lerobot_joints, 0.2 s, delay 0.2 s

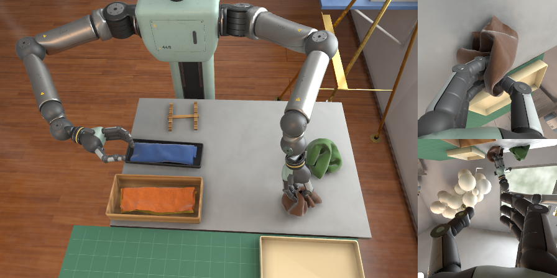R joints 84 70 -97 105 1 40 -12, 585 -149 1000, 26 96 -9, -97 26 0, 45, tips 0 -32 145, 23 30 147, 0 30 147, -23 30 147. L joints 112 49 -124 83 -66 -5 4, 663 443 844, 32 22 -92, 43 83 35, 1, tips 0 11 145, 23 5 144, 0 -7 149, -23 1 144. Torso joints 606. Base. Camera 1098 184 1870, -54 -5 -84, -4 100 -4
{"right_j1.pos": 83.6, "right_j2.pos": 69.9, "right_j3.pos": -97.5, "right_j4.pos": 104.7, "right_j5.pos": 1.4, "right_j6.pos": 39.6, "right_j7.pos": -11.8, "right_grip.pos": 36, "right_thumb_x.pos": 0.0, "right_thumb_y.pos": -32.1, "right_thumb_z.pos": 145.1, "right_index_x.pos": 23.0, "right_index_y.pos": 30.5, "right_index_z.pos": 146.8, "right_middle_x.pos": 0.0, "right_middle_y.pos": 30.5, "right_middle_z.pos": 146.6, "right_ring_x.pos": -23.0, "right_ring_y.pos": 30.4, "right_ring_z.pos": 146.5, "left_j1.pos": 111.8, "left_j2.pos": 49.0, "left_j3.pos": -123.7, "left_j4.pos": 83.0, "left_j5.pos": -65.8, "left_j6.pos": -5.1, "left_j7.pos": 3.7, "left_grip.pos": 1, "left_thumb_x.pos": 0.0, "left_thumb_y.pos": 11.3, "left_thumb_z.pos": 144.9, "left_index_x.pos": 23.0, "left_index_y.pos": 4.8, "left_index_z.pos": 144.4, "left_middle_x.pos": 0.0, "left_middle_y.pos": -7.4, "left_middle_z.pos": 148.6, "left_ring_x.pos": -23.0, "left_ring_y.pos": 1.3, "left_ring_z.pos": 144.4, "t1.pos": 606.4, "forward.pos": 0.0, "left.pos": 0.0, "turn_left.pos": 0.0}

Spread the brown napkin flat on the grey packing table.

{"right_j1.pos": 83.5, "right_j2.pos": 69.9, "right_j3.pos": -97.5, "right_j4.pos": 104.7, "right_j5.pos": 1.5, "right_j6.pos": 39.6, "right_j7.pos": -11.8, "right_grip.pos": 36, "right_thumb_x.pos": 0.0, "right_thumb_y.pos": -32.4, "right_thumb_z.pos": 145.2, "right_index_x.pos": 23.0, "right_index_y.pos": 30.7, "right_index_z.pos": 146.8, "right_middle_x.pos": 0.0, "right_middle_y.pos": 30.3, "right_middle_z.pos": 146.6, "right_ring_x.pos": -23.0, "right_ring_y.pos": 30.4, "right_ring_z.pos": 146.5, "left_j1.pos": 118.7, "left_j2.pos": 51.2, "left_j3.pos": -121.5, "left_j4.pos": 85.4, "left_j5.pos": -70.7, "left_j6.pos": -1.7, "left_j7.pos": -1.4, "left_grip.pos": 0, "left_thumb_x.pos": 0.0, "left_thumb_y.pos": -5.1, "left_thumb_z.pos": 136.8, "left_index_x.pos": 23.0, "left_index_y.pos": 7.8, "left_index_z.pos": 142.1, "left_middle_x.pos": 0.0, "left_middle_y.pos": 6.9, "left_middle_z.pos": 142.0, "left_ring_x.pos": -23.0, "left_ring_y.pos": 4.2, "left_ring_z.pos": 143.0, "t1.pos": 607.2, "forward.pos": 0.0, "left.pos": 0.0, "turn_left.pos": 0.0}
